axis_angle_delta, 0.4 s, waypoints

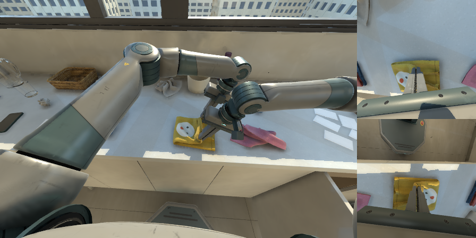R 443 -69 71, 11 34 -93, 7 94 35, 4. L 573 -79 71, -7 35 -93, -7 -94 -35, 3. Base. Head 6 47. Camera 135 6 517, 67 7 -74, 10 -99 0

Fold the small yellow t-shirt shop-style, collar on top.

right position: -0.3 -2.8 -2.7; rotation: 0.86 0.50 0.12 0.5; gripper: 0.2
left position: -0.3 -2.9 -2.6; rotation: 0.27 -0.92 -0.27 0.2; gripper: 0.1
